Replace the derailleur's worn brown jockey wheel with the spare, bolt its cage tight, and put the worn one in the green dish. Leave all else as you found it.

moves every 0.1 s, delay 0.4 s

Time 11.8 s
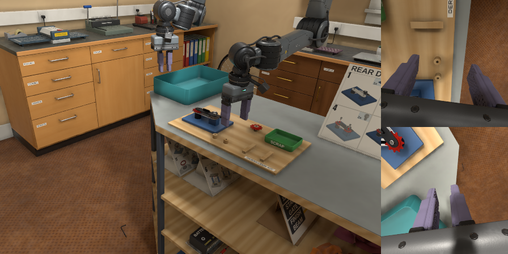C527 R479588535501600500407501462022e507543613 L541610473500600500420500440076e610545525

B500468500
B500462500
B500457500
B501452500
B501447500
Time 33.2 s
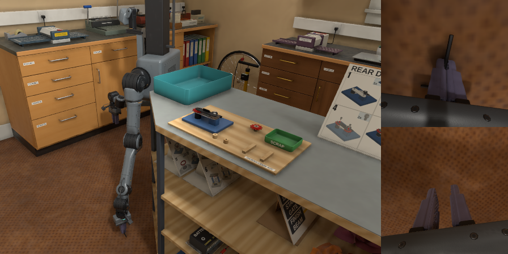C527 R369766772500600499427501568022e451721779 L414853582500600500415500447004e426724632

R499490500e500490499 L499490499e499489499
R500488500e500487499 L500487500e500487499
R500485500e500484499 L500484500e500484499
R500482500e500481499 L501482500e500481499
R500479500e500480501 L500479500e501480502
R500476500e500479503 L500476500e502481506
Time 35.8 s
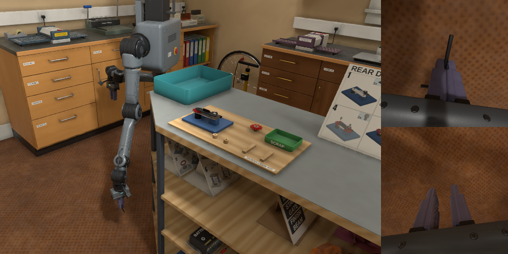C527 R369717772500600499427501568022e451674780 L414804582500600500415500447004e426677635

R500480500e500480501 L500479499e500480501
R500480500e500480500 L500479499e500480501
R500481500e500480499 L500481501e500480498
R500480500e500480500 L500481501e500479499
R500479500e500480501 L500479499e500480501
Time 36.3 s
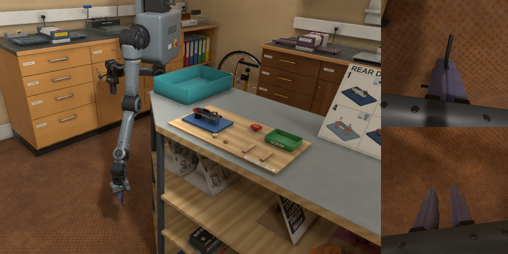C527 R369705772500600499427501568022e451661780 L414791582500600500415500447004e426664635

R500480500e500480500 L500480500e500480499
R500481500e500480499 L500481500e499479498
R500479500e500480500 L500479500e500480501
R500480500e500480500 L500479500e500480501
R500480500e500480500 L500480501e500480500
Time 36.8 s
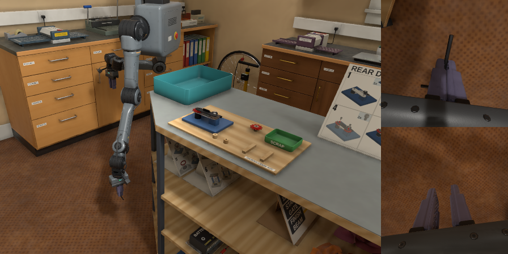C527 R369693772500600499427500568022e451650780 L414780582500600500415500447004e426653635

R500480500e500480500 L500480500e500480500
R500480500e500480500 L500480499e500480499
R500480500e500480500 L500480500e500480499
R500480500e500480500 L500480500e500480499
R500480500e500480500 L500480500e500480500
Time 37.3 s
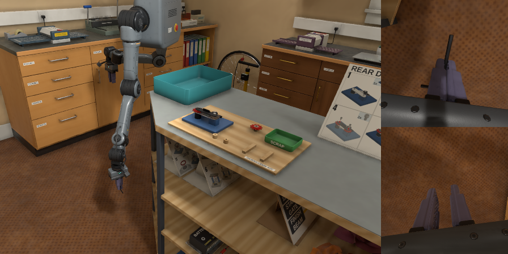C527 R369682772500600499427501568022e451638780 L413769582500600500415500447004e426641635

R500481500e500480499 L500481500e499480498
R500484500e501481497 L500484500e498479493
R500488500e501483495 L500487500e498480490
R500491499e500488497 L500490499e499486494
R500493499e500493500 L500493499e500493499
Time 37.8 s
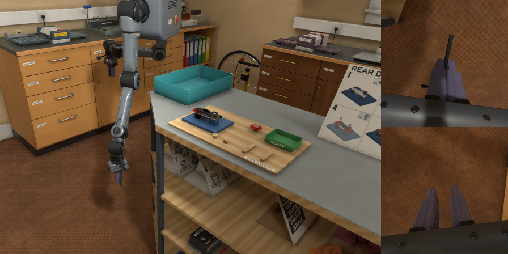C527 R369672772500600499427500568022e451629780 L414759582500600500415500447004e426632635

L500497501e500498501
hold
hold
hold
R500499500 L500499500
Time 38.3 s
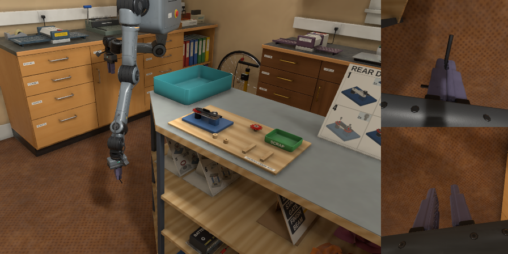C527 R369667772500600499427501568022e451621779 L414753582500600500415500447004e425623631

R500497500 L500497500e500498501
R500493500e500493500 L500493500e500493500
R500489500e500489500 L500489500e500489499
R500486500e500486500 L500486500e500486499
R500482500e500482500 L500483500e500482499
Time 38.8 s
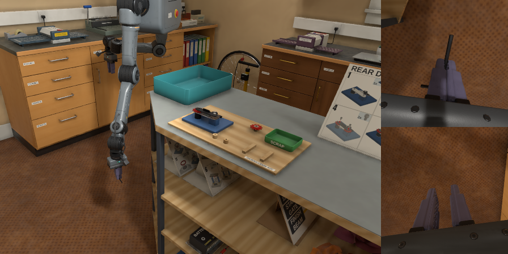C527 R369666772500600499427501568022e451621779 L414753582500600500415500447004e425623632

R500479500e500480501 L500479500e500480502
R500476500e499479503 L500475500e502481507
R500474500e499479504 L500474501e503481510
R500476501e499479502 L500476501e501480506
R500479500e500479500 L500479500e500479500
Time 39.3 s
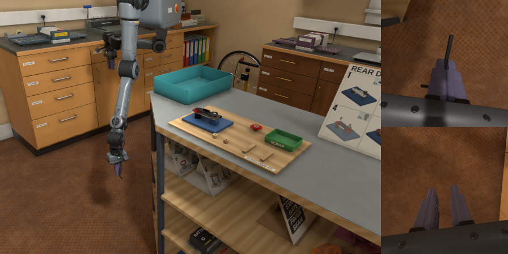C527 R369657772500600499427500568022e451612779 L414744582500600500415500447004e425615632

R500480499e500480499 L500480499e500479497
R500480499e500480499 L500480499e500479498
R500480500e500480500 L500479500e500480500
R500479501e499479501 L500479500e500480502
R500480501e500480500 L500480500e499480500
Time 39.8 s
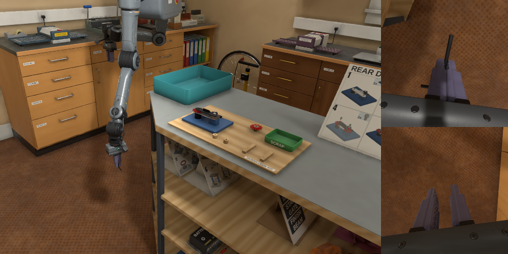C527 R369644772500600499427501568022e451601780 L413731582500600500415500447004e426604635

R500481500e500480499 L500481500e499480498
R500480499e500480500 L500480500e500480500
R500479500e500480500 L500480500e501480500
R500480501e500480500 L500481501e500480499
R500480500e500480500 L500479500e500480501
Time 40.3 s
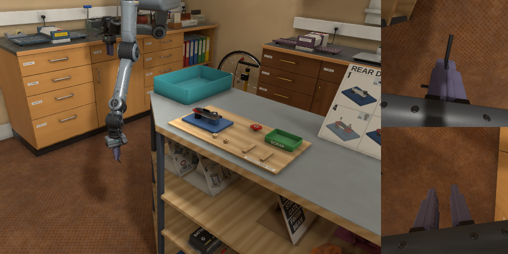C527 R369633772500600499427501568022e451589780 L413720582500600500415500447004e426592635

R500480499e500480500 L500479499e500480500
R500481500e500480499 L500481500e500480498
R500480500e500480500 L500480500e500480500
R500479500e499480501 L500478500e500480502
R500480500e500480500 L500480500e500480499
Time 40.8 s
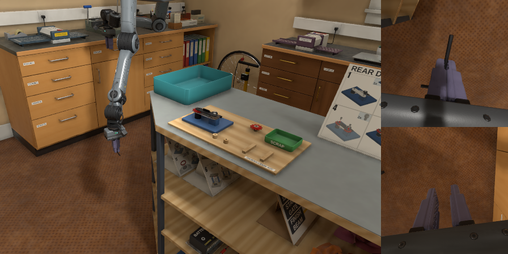C527 R369623772500600499427501568022e451580780 L413710582500600500415500447004e426583635

R500480500e500480500 L500481500e500480499
R500480500e500480500 L500480499e500480500
R500480501e500480500 L500480501e500480500
R500480500e500480500 L500480501e500480501
R500481500e500480499 L500481500e500480499
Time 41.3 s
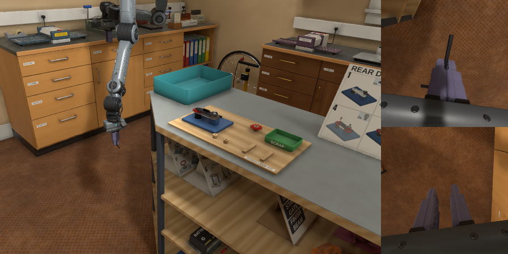C527 R369612772500600499427501568022e451569780 L413699582500600500415500447004e426572635

R500480500e500480500 L500480499e500480500
R500480500e500480500 L500480499e500480499
R500480500e500480500 L500481501e500480500
R500481500e500480499 L500480500e500480500
R500483500e500480498 L500482500e499479497
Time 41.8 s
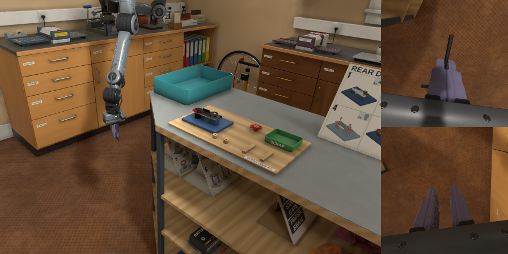C527 R369600772500600499427501568022e451556780 L414686582500600500415500447004e426559635

R500486500e501481495 L500486500e497478490
R500489499e501486496 L500489500e498484492
R500493499e500492499 L500493499e499492497
hold
hold
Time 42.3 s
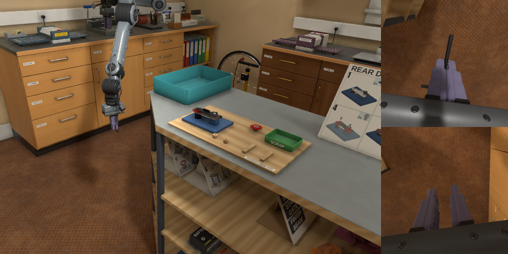C527 R369590772500600499427500568022e451545779 L414677582500600500415500447004e425547632

hold
hold
L500499500
hold
L499499500
L495499501500501500500
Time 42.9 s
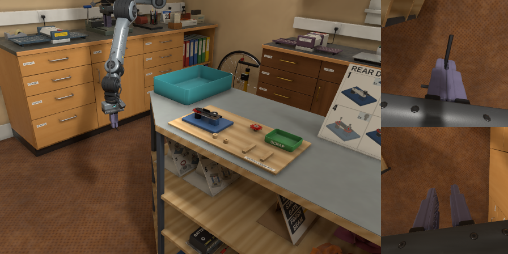C527 R369588772500600499427501568022e451543779 L414675582500600500415500447004e425545632

L490498501500502500500
L485496502500502500500e500500504
L481494503500503500500e501501505
L477494504500504500500e499501506
L471492505500505500500e498501507
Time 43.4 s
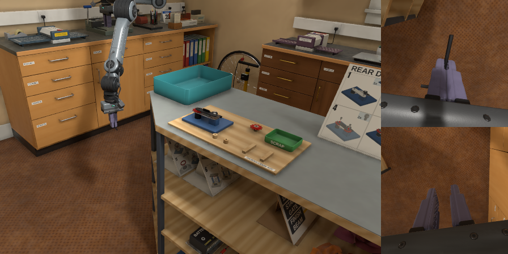C527 R369588772500600499427501568022e451543779 L412675582500600500415500448004e425545632

L467490508500506500500e499501507
L463489511500507500500e500501507
L460487514500508500500e500501506
L457485517500508501500e501501506
L456484523501509501500e502501505
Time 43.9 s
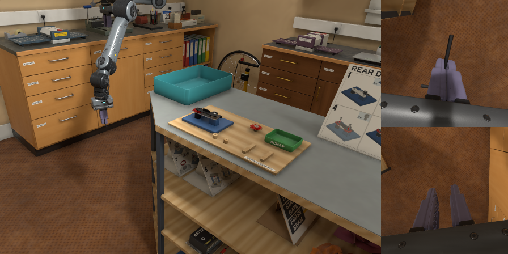C527 R369588772500600499427500568022e451543779 L397670585500600500411500455004e424546636

L456483528501510500500e502501504
L456481533500510500500e503500503
L457479538500510500500e503500501
L460478543500511500500e503500500
L462477547501512501500e501500498
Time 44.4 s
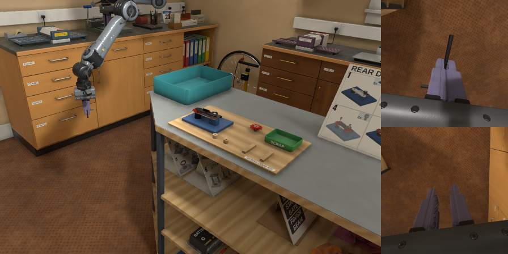C527 R369588772500600499427501568022e451543779 L376663595500600500405500469004e425546639

L464475551501513500500e499500496
L465472554500513500500e495500496
L467469558501514500500e492499497
L471466562501515500500e489499498
L476464564501515500500e487499501
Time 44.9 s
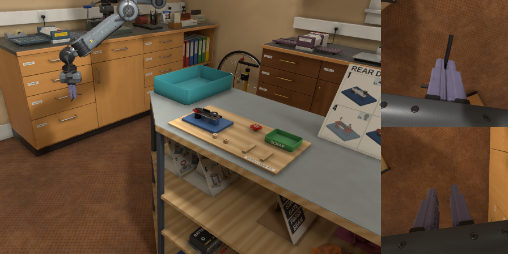C527 R369588772500600499427501568022e451543779 L352649621500600500400500493004e426546639

L483464567501515500500e487499505
L490463567500515500500e487500510
L497463566500514500500e489500514
L503465564501514499500e491500518
L508468557501513499500e494500520
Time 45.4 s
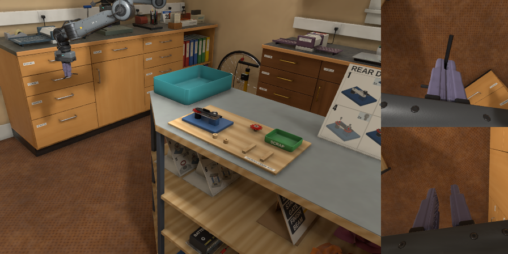C527 R369588772500600499427500568022e451543779 L339632652500600500402500518004e422546638

L510472546501510500500e498500519
L509480533500507500500e499499515
L505489518500504499500
L502496507
L500499501
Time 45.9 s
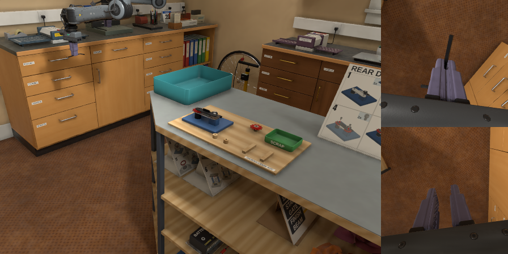C527 R369588772500600499427500568022e451543779 L340613687500600500410500543004e417546645

hold
hold
hold
B500500503
B500500511
B500500520
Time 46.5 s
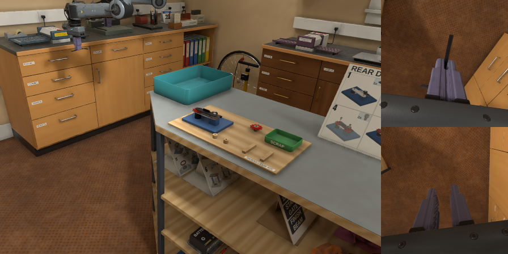C527 R369588772500600499427501568022e451543779 L342609694500600500412500547004e417545649

B500500528
B500500536
B500500544
B500500551
B500500557
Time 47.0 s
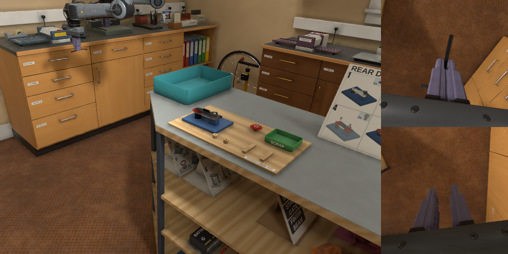C527 R366588768500600499424501565022e449543779 L342609689500600500410500543004e419545648

B500500563
B500500568
B500500572
B500500576
B500500578
